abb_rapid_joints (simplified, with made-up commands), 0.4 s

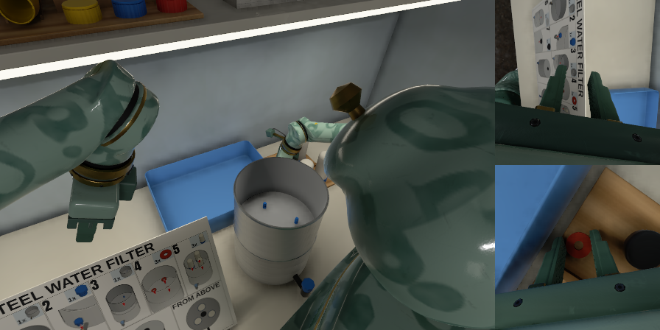R joints 65 51 -81 59 -103 57 -45, 572 -418 25, 29 18 -94, 53 -85 0, 31. L joints 135 35 -101 115 -123 130 91, 415 192 432, 26 33 -91, 88 -46 9, 28. Torso joints 365. Base. Camera 91 196 784, 51 -51 -69, -68 -73 3
T_ROB_R: MoveAbsJ [64.9,51.0,-81.2,59.0,-103.3,57.0,-44.5], v10, fine, tool0;
T_ROB_R: g_MoveTo 30.9;
T_ROB_L: MoveAbsJ [135.3,35.0,-101.2,115.1,-122.7,129.8,91.0], v10, fine, tool0;
T_ROB_L: g_MoveTo 27.9;
Set_torso [364.8];
Set_base [0.0,0.0,0.0];

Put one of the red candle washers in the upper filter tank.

T_ROB_R: MoveAbsJ [68.9,55.8,-82.0,66.8,-105.8,61.2,-41.4], v100, fine, tool0;
T_ROB_R: g_MoveTo 27.8;
T_ROB_L: MoveAbsJ [135.3,35.1,-101.2,115.2,-122.7,129.8,91.1], v10, fine, tool0;
